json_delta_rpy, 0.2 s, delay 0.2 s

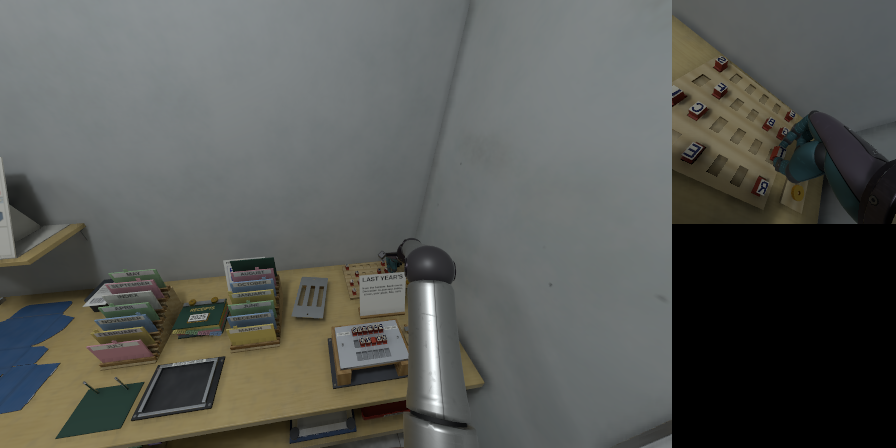R 745 -153 54, -9 -1 -100, 99 8 -9, 4, tips 15 34 124, 16 62 125, 6 44 65, -10 40 58, -21 40 53. Base. Camera 33 146 784, 84 -6 -54, -7 -100 0

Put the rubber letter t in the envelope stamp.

{"arm": {"position": {"x": -18.1, "y": 17.0, "z": 37.8}, "grip": 0.00, "middle": {"middle_x": 0.1, "middle_y": 1.1, "middle_z": -1.3}, "ring": {"ring_x": 0.3, "ring_y": 0.8, "ring_z": -0.9}, "little": {"little_x": -0.4, "little_y": 1.0, "little_z": -0.7}}}
